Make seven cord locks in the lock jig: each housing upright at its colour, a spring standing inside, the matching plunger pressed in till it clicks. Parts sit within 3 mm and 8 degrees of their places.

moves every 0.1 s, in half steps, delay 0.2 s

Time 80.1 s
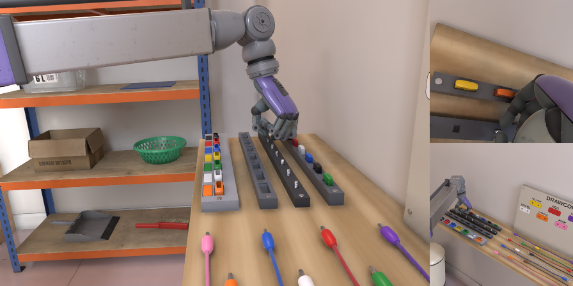C516 R524547420464592516581539456000t517537604i519558603m506536586r492531578l482532570e494491411

R498496499
R496494498
hold
R498498499
R498500499
R498500499
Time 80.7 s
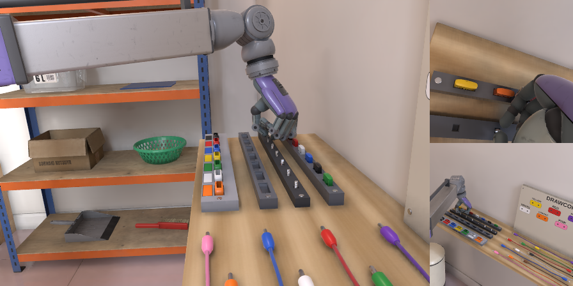C516 R524546420464592515581539456000t517537604i519558603m506536586r492531578l482532570e494490411

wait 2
Rt500503500i500497500
Rt500505499i500496499
Rt500504500i501496499
Rt500503500i500497499
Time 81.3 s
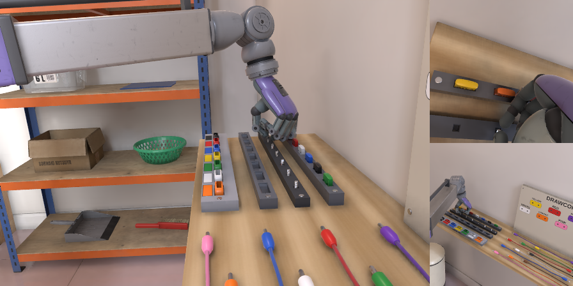C516 R524547420464592515581539456000t517539604i519557604m507536586r492531578l482532570e494491411

Rt500498499i500499499r500500499
Rm500499498r500499497l501500498
Rt500499499i500499499m500499497r500499496
Rm500499496r500499496l501499497
